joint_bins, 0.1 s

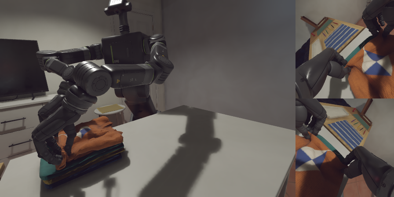R joints 81 15 -103 85 -139 76 -75, 551 -29 86, 4 6 -100, 93 -36 2, 5, tips 8 30 124, 21 48 125, 4 52 128, -13 50 123, -27 49 109. L joints 62 16 -50 48 71 -60 -33, 644 104 85, -3 -5 -100, -65 76 -2, 2, tips 21 -32 125, 22 -51 126, 4 -47 125, -13 -47 122, -28 -49 110. Torso joints 309. Base. Camera 859 439 293, -92 -33 -22, -32 94 -7

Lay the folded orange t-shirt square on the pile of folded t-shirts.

128 128 128 128 128 128 128 1 128 128 128 128 128 128 128 128 128 128 128 128 128 128 128 128 128 128 127 128 128 128 0 128 128 128 128 128 128 128 128 128 128 128 128 128 128 128 128 128 128 128
